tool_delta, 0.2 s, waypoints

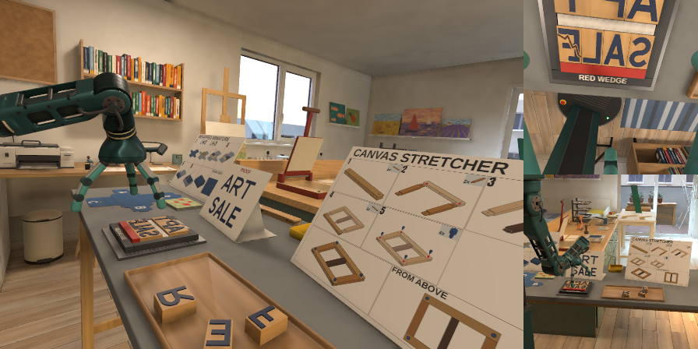R -304 170 615, 4 100 1, 25 0 -97, 148, tips 0 -96 146, 82 48 146, -83 48 146. Base. Camera 271, 1 14 99, 100 -7 0

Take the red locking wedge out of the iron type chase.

R491496502500497507500t500500500i500500500m500500500
